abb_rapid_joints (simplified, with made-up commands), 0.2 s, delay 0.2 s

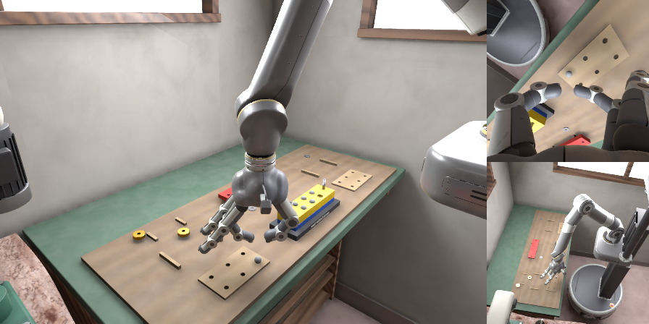R joints -24 40 17 121 -37 27 10, 405 284 75, 0 -1 -100, 67 75 -1, 20, tips 0 -23 157, 30 116 165, 0 20 160, -30 117 163. Torso joints 825. Base. Camera -1 708 516, 67 -62 -40, -68 -73 0
MoveAbsJ [-24.0,40.5,17.5,120.6,-36.6,27.1,10.2], v10, fine, tool0;
g_MoveTo 19.9;
Set_thumb [0.0,-23.0,157.5];
Set_index [30.3,115.5,164.8];
Set_middle [0.0,20.2,159.8];
Set_ring [-30.3,117.4,163.3];
Set_torso [824.8];
Set_base [0.0,0.0,0.0];

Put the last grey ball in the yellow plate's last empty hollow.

MoveAbsJ [-26.6,43.5,15.2,119.7,-37.3,23.7,13.2], v60, fine, tool0;
Set_thumb [0.0,-22.9,157.5];
Set_index [30.3,121.9,159.6];
Set_middle [0.0,20.0,159.5];
Set_ring [-30.3,124.4,156.5];
